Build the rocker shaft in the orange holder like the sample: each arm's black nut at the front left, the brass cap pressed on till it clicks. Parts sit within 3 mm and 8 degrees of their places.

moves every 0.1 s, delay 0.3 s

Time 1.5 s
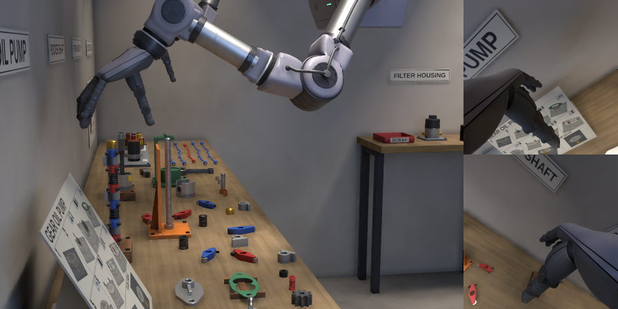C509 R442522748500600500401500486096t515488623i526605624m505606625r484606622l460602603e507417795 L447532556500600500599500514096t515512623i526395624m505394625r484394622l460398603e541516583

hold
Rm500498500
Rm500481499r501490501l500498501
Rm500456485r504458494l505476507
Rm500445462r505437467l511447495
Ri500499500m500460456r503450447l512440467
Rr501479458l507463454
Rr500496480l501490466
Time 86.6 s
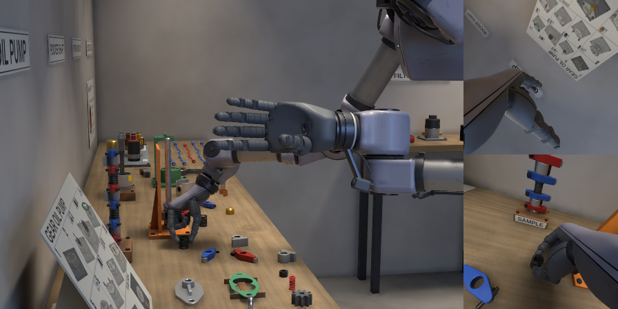C509 R469617656502594466400504503009t513529624i522562625m505544568r489540560l473538555e563551640 L507530484435488425576494435096t515512623i526395624m505394625r484394622l460398603e629535473

R500459505500502499500
R500457512501511499500
R500458518503521498500m500501498r500501499l500501499
R502462520503526498500
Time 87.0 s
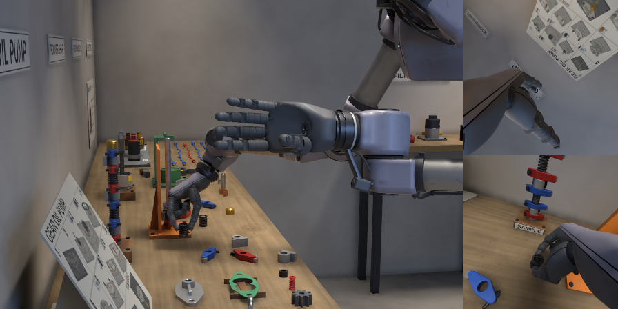C509 R469607656502594466400504504009t514529624i522562625m505544564r488541557l473539553e565552640 L507530484435488425576494435096t515512623i526395624m505394625r484394622l460398603e629535473

R501462521503527499500
R502463522503526499500
R502463522502527499500
R502464522502527500500
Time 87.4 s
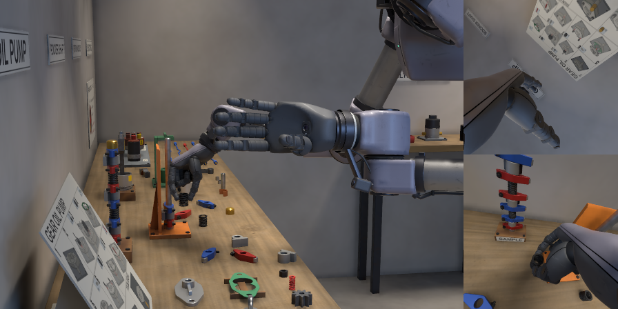C509 R469589664494595470406505534009t514529624i522562625m505545562r488542556l472540552e569553641 L507530484435488425576494435096t515512623i526395624m505394625r484394622l460398603e629535473

R502465521502527500500
R502467519501527500500
R501466519500528501500
R500468519500527501500
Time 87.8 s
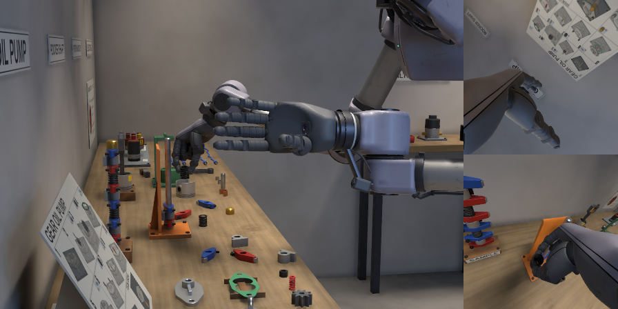C509 R470573675483596478429504570009t514529624i522562625m505545562r488542556l472540551e568553640 L507530484435488425576494435096t515512623i526395624m505394625r484394622l460398603e629535473

R499470518500527501500
R497473518500526502500
R495475517499526502500
R492479516499523502500
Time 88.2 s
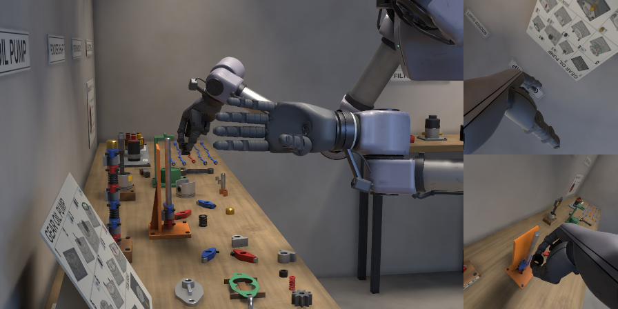C509 R470559683474596487463503593009t514529624i522562625m505545562r488542556l472540551e560550639 L507530485435488425576494435096t515512623i526395624m505394625r484394622l460398603e629535473

R490484513499520502500
R492491509500514502500
R494495506500508501500
hold
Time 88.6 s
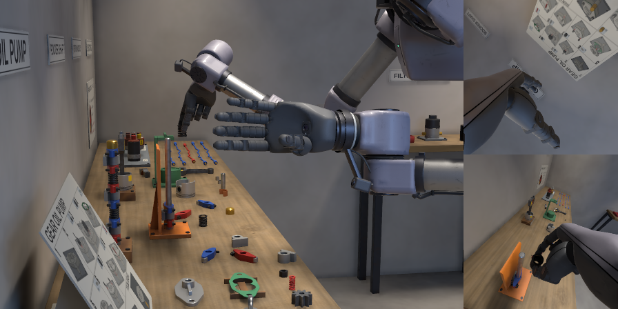C509 R467550690467594495496504600009t514529624i522562625m505545562r488542556l472540551e550543638 L507530485435488425576494435096t515512623i526395624m505394625r484394622l460398603e629535473

R499500501500501500500
R500500500
hold
hold
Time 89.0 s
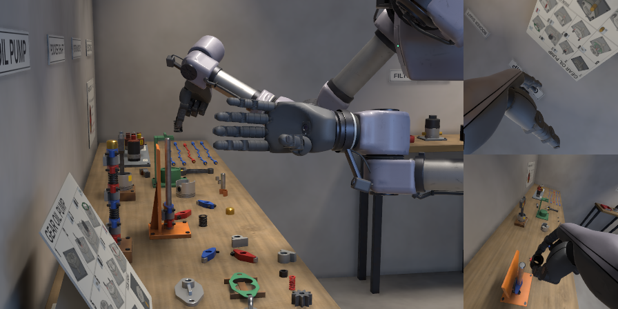C509 R466548692466594498504504600009t514529624i522562625m505545562r488542556l472540551e547541638 L507530485435488425576494435096t515512623i526395624m505394625r484394622l460398603e629535473

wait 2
R491503499
R483505498500501501500t505514496i499486495r500501500l500501499
R482504497
R487504497
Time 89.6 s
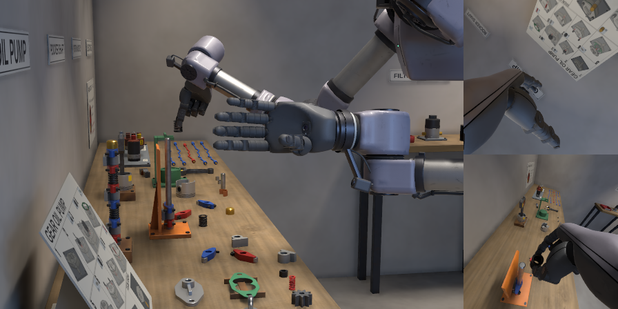C509 R464549692466594498504504600009t514529624i522562625m505545562r488542556l472540551e546541638 L507530485435488425576494435096t515512623i526395624m505394625r484394622l460398603e629535473

R493507499
R498510500
R500514500
R500518500
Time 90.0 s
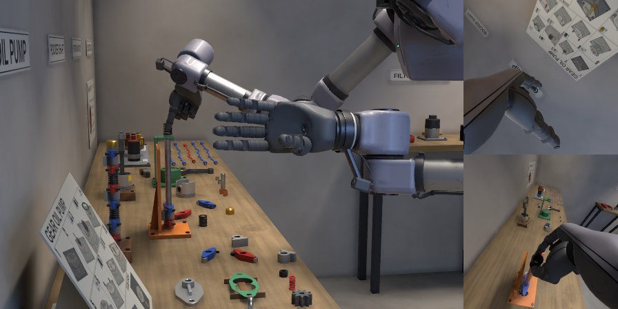C509 R458550691465594498504504600009t516529624i522562625m505545562r488543556l472541551e543538636 L507530484435488425576494435096t515512623i526395624m505394625r484394622l460398603e629535473

R500528500
R500538500t502514496
R500546500
R500550500
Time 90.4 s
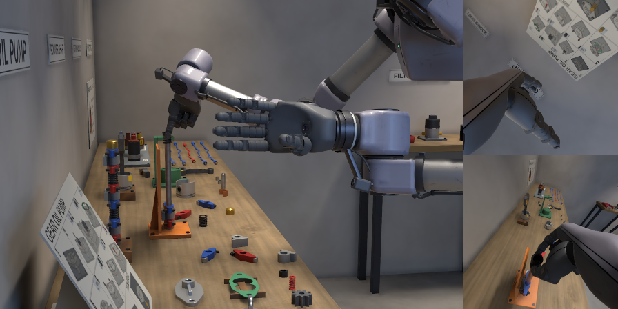C509 R458557691465594498504504600009t516529624i522562625m505545562r488543556l472541551e544540636 L507530484435488425576494435096t515512623i526395624m505394625r484394622l460398603e629535473

R500552500
R500552500
R500545500
R500537500
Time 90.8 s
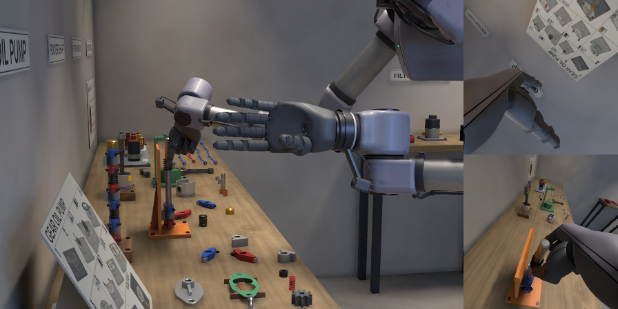C509 R458580691466594498504504600009t515529624i522562625m505545562r488543556l472541551e549544634 L507530484435488425576494435096t515512623i526395624m505394625r484394622l460398603e629535473

R500525500
R500517500t503510498i499490497
R500508500499500500500t501504499i500497499
Rt500499500i500501500
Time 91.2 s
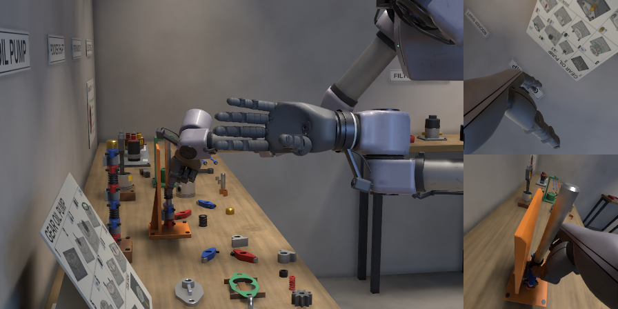C509 R458595691466594498504504600009t515529624i522562625m505545562r488543556l472541551e549544633 L507530484435488425576494435096t515512623i526395624m505394625r484394622l460398603e629535473

hold
Rt500499500
Rt500499500i500501500
Rt500497500i500503500
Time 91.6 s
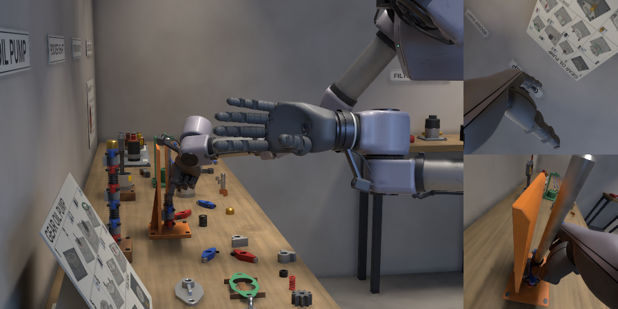C509 R458598691465594497504505600012t514527624i522564626m505545562r488543556l472541551e548544634 L507530484435488425576494435096t515512623i526395624m505394625r484394622l460398603e629535473

Rt501494500i501508500m500499503r500499503l500499502
Ri501506500m500498507r500498506l501498505
Rt500497500m500499509r500497507l501497506
Rm500499507r500498506l500498506
Rm500500505r500499504
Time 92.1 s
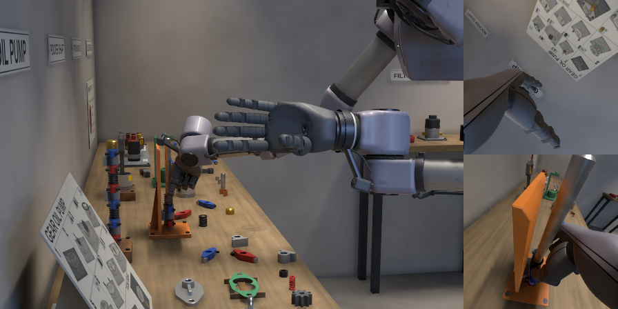C509 R458598691465594497504505600019t515523624i522569626m505544564r488542558l472540552e548544634 L507530484435488425576494435096t515512623i526395624m505394625r484394622l460398603e629535473

Rl500500502
Rl500500501
Rr500500501
R502499500
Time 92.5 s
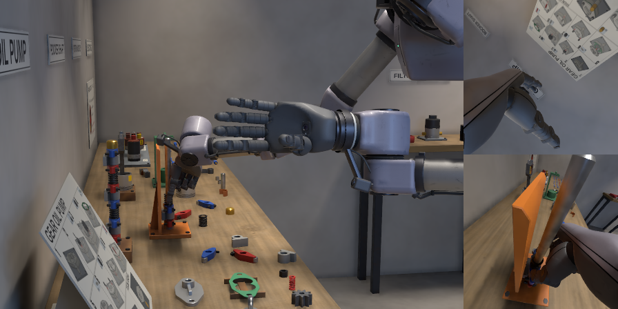C509 R458598691465594497504505600021t515521624i523571626m505543574r489540565l473537559e548544634 L507530484435488425576494435096t515512623i526395624m505394625r484394622l460398603e629535473

R509495502
R519491504
R528489508500499500500
R534490513t500498500i500502500
R539495525499498499500t500495500i500506500
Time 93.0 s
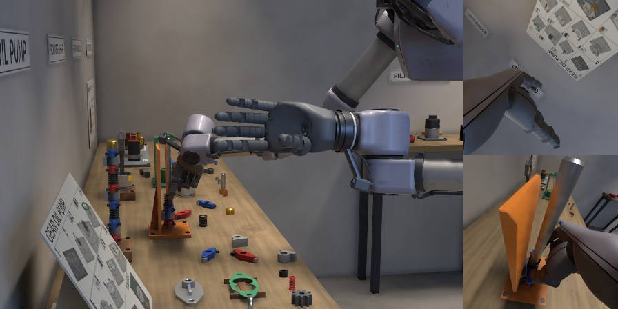C509 R462596692465594497504505600021t515521624i523571626m505543574r489540566l473537559e553547634 L507530484435488425576494435096t515512623i526395624m505394625r484394622l460398603e629535473

R542502535498497499500t501491500i501509500
R545505542498496499500t500489500i501510500
R546505542498496499500t500489500i501511500
R547505542497496499500t500489500i501511500
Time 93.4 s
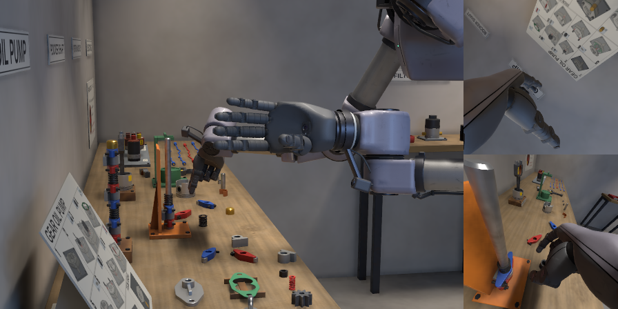C509 R478594701466594495501506600028t515517624i523577626m505543574r489540566l473537559e568552642 L507530484435488425576494435096t515512623i526395624m505394625r484394622l460398603e629535473

R548505543497495498500t500489500i501511500
R548504542498495498500t500489500i501510500
R548504541498496498500t500491500i501508500
R544503537498497498500
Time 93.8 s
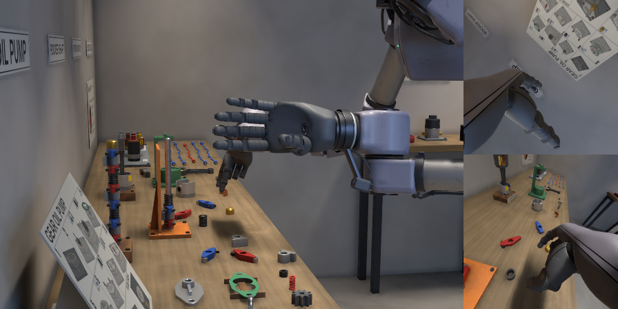C509 R498596719468594489495510599049t515503624i524591626m505543574r489540566l473537559e587550660 L507530484435488425576494435096t515512623i526395624m505394625r484394622l460398603e629535473

R538502533498497498500
R529502524498498499500
R519501515
R509501507
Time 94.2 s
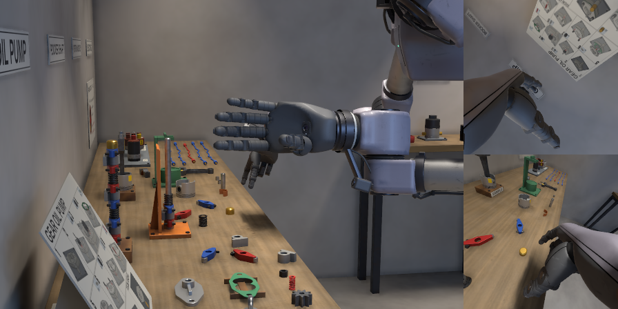C509 R517598735472595485490513599062t515494624i525599626m505543574r489540566l473537559e603540674 L507530484435488425576494435096t515512623i526395624m505394625r484394622l460398603e629535473

R503500502500500499500
R500500500
hold
B500499501
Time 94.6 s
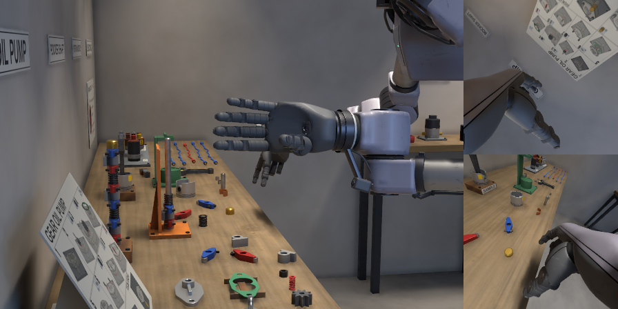C509 R522598739472595483489514598062t515494624i525599626m505543574r489540566l473537559e607536677 L507530484435488425576494435096t515512623i526395624m505394625r484394622l460398603e629535473

B497495508
B493487520
B488476536
B484466550
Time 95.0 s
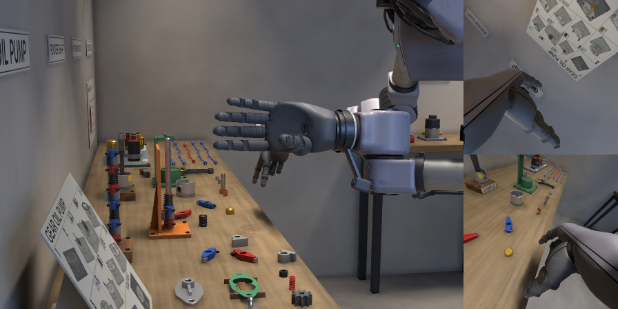C509 R521598738473595483489514598062t515494624i525599626m505543574r489540566l473537559e606536678 L507530484435488425576494436096t515512623i526395624m505394625r484394622l460398603e630535474

B481459561
B479454568
B478451574
B478449576
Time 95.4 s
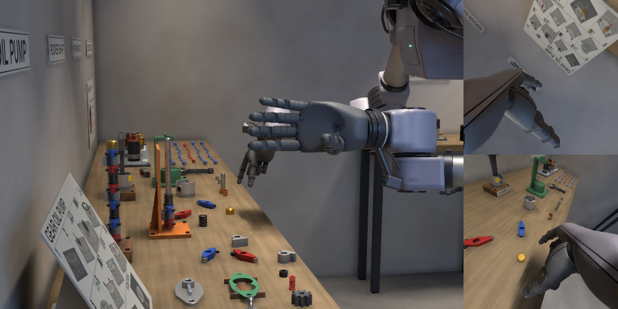C509 R509598739475595481478514597062t515494624i525599626m505543574r489540566l473537559e601536685 L523530484444488418583494444096t515512623i526395624m505394625r484394622l460398603e643535484

B478451574
B480455567
B482461559
B485468549
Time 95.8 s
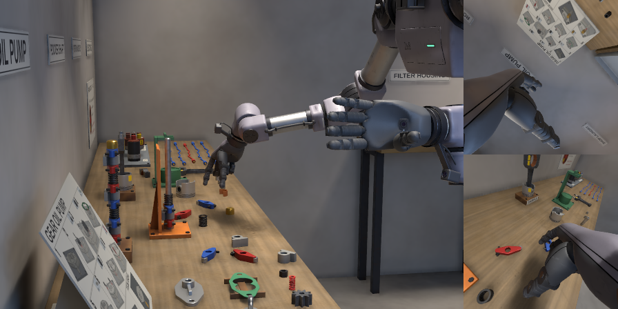C509 R482598734480595475455514588062t515494624i525599626m505543574r489540566l473537559e583536706 L558531491465488407594494466096t515512623i526395624m505394625r484394622l460398603e676535523

B489477535
B493487521
hold
hold
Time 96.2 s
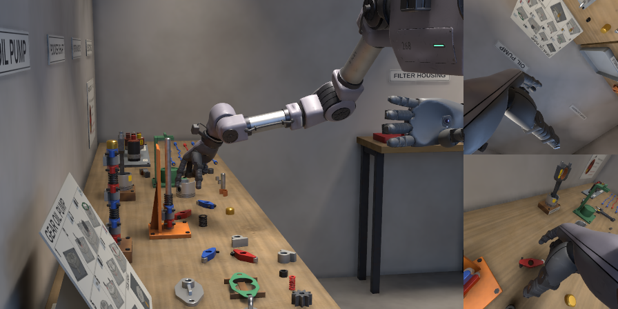C509 R466598728484595473443514581062t515494624i525599626m505543574r489540566l473537559e570536715 L577531498479488403598494480096t515512623i526395624m505394625r484394622l460398603e690535548

hold
hold
hold
hold
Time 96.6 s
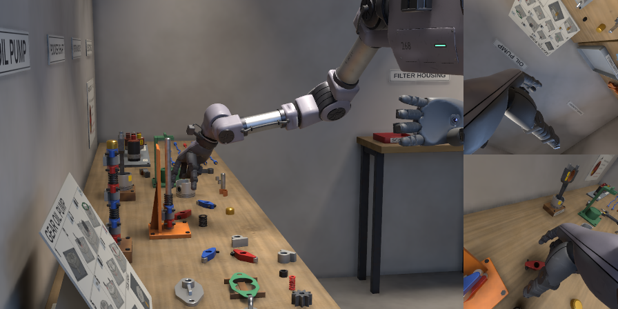C509 R465598726485595472442514580062t515494624i525599626m505543574r489540566l473537559e569536716 L579530498481488403598494481096t515512623i526395624m505394625r484394622l460398603e691535550

R503503509500499500500
R507507521500498501500
R512511535501498502500
R515514543501498503500
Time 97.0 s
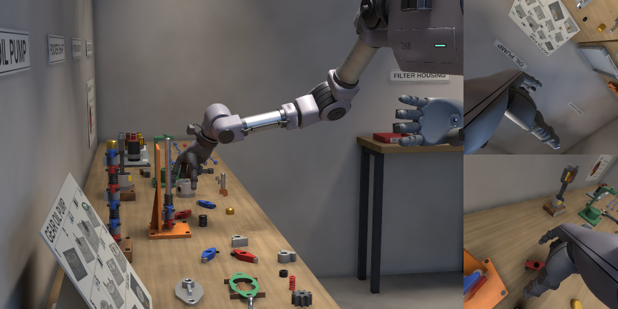C509 R465598726484595472441514580062t515494624i525599626m505543574r489540566l473537559e569536715 L579530499481488403598494482096t515512623i526395624m505394625r484394622l460398603e691535550

R519516550502497504500
R521516554502497505500
R521514550502499505500
R520512544503500504500
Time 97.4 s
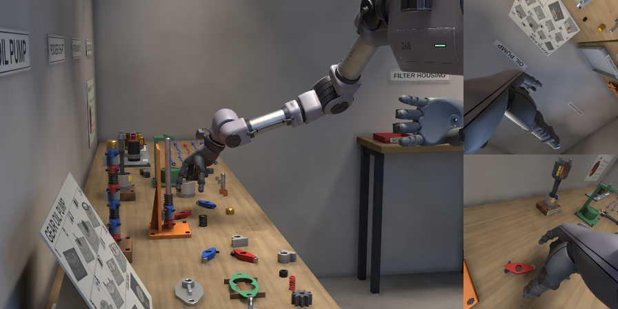C509 R471604745482595473438510577062t515494624i525599626m505543574r489540566l473537559e573531722 L579530499481488403598494481096t515512623i526395624m505394625r484394622l460398603e691535550

R516510531503500503500
R511506521502500503500
R505503510
R501501503
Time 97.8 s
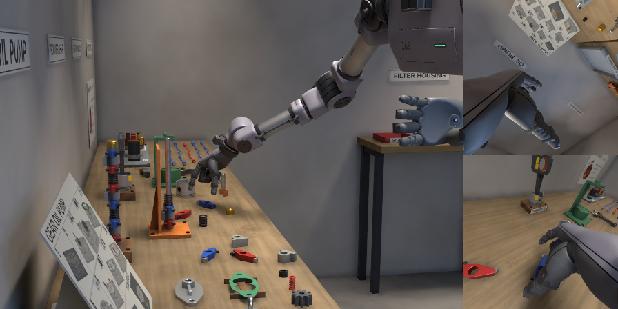C509 R479609762477594475436505577062t515494624i525599626m505543574r489540566l473537559e574529724 L579530499481488403598494481096t515512623i526395624m505394625r484394622l460398603e691535550

hold
hold
R500500500
hold
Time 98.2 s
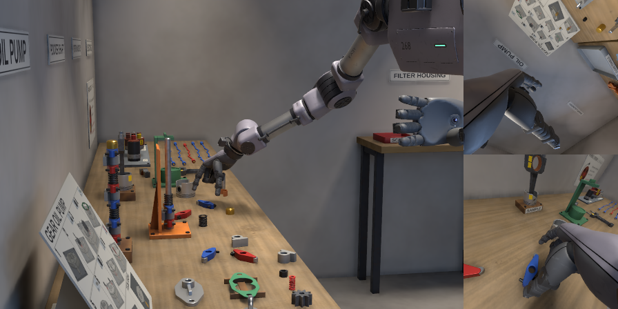C509 R481610766475594476436502577062t515494624i525599626m505543574r489540566l473537559e574529724 L579530499481488403598494482096t515512623i526395624m505394625r484394622l460398603e691535550

hold
hold
hold
R500500499
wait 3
R500508500
R500515500
R500518499
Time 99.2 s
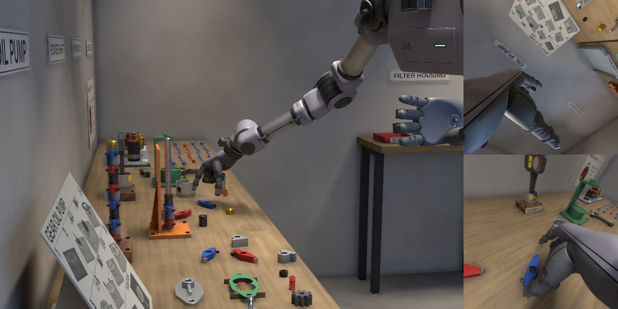C509 R481610765475594476436503577062t515494624i525599626m505543574r489540566l473537559e574529724 L579530499481488403598494482096t515512623i526395624m505394625r484394622l460398603e691535550

R500517500
R500515501
R500512500t500502500i500498500
R500507500t500506500i499495500
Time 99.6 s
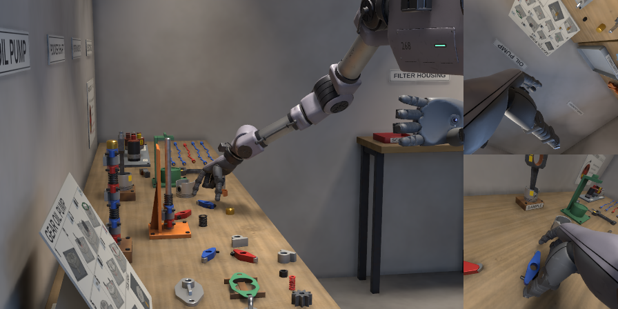C509 R481615765475594476436503577062t515494624i525599626m505543574r489540566l473537559e571532720 L579530499481488403598494482096t515512623i526395624m505394625r484394622l460398603e691535550

Rt500509500i499492500
Rt500510500i499491500
Rt500505500i500496500
hold
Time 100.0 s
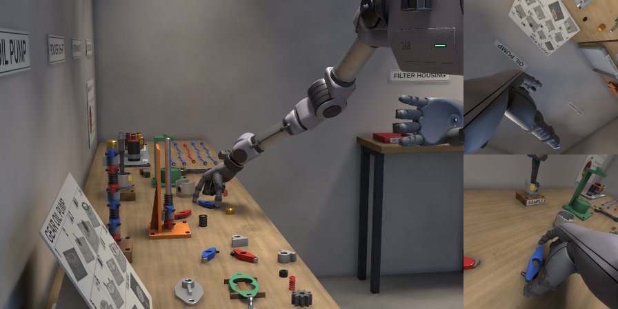C509 R481620765475594476436503577058t515496624i525596626m505543574r489540566l473537559e566534716 L579530499481488403598494482096t515512623i526395624m505394625r484394622l460398603e691535550

Rt501511501i499490501m500500498r500500498l500501498
Rt501518501i499483501m500500497r500500497l500500497
Ri498482500m500500497r500500497
Rt502518500i499481500m500500497r500500497l500500498
Rm500500497r500500497l500500498
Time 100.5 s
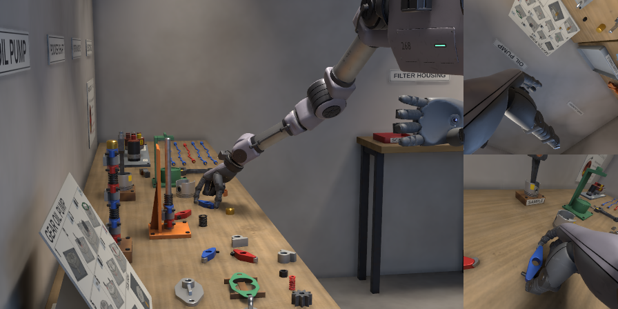C509 R481620765475594476436503577051t515502624i525592626m505543573r489540566l473538559e566535716 L579530499481488403598494482096t515512623i526395624m505394625r484394622l460398603e691535550

Rm500500497r500500497l500500498
Rm500500497r500500497l500500498
R500499500
R500490500m500500497r500501497l500501498
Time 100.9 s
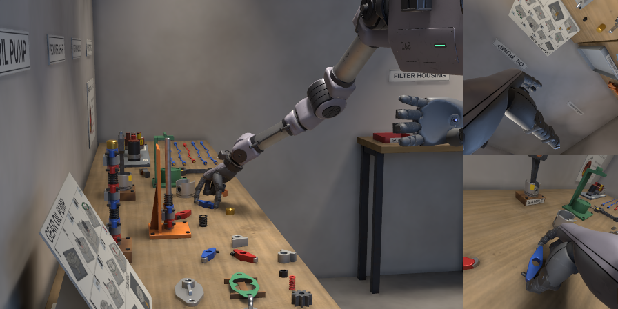C509 R481620765475594476436503577049t514503625i525591626m505543569r489540561l473538555e566534716 L579530499481488403598494482096t515512623i526395624m505394625r484394622l460398603e691535550

R499479500
R498466499500500499500
R495458492500501498500m500501498r500501499l500501499
R489459476500502496500
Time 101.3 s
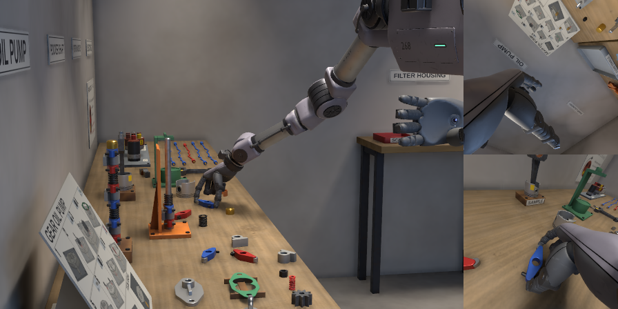C509 R481617765475594476436503577049t514503625i525591626m505543565r488541558l473538553e570533719 L579530499481488403598494482096t515512623i526395624m505394625r484394622l460398603e691535550

R482464460501503493500
R480466451502505492500t503518500m500501499r500501499l500501499
R482467449503506494500
R486466450504507496500
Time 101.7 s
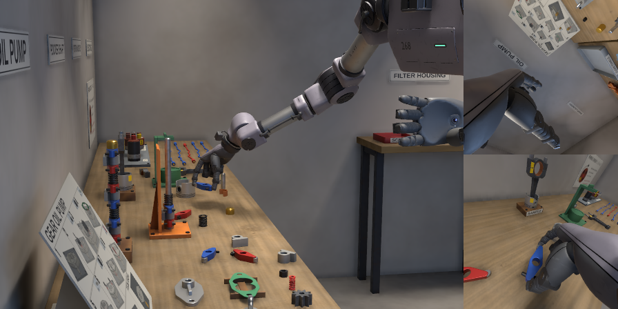C509 R479603761478595478437504578050t514503625i525591626m505544563r488542556l472539552e576524728 L579530499481488403598494482096t515512623i526395624m505394625r484394622l460398603e691535550

R489465449504508497500
R492463449503509499500
R495463450502509501500
R498463452501509502500
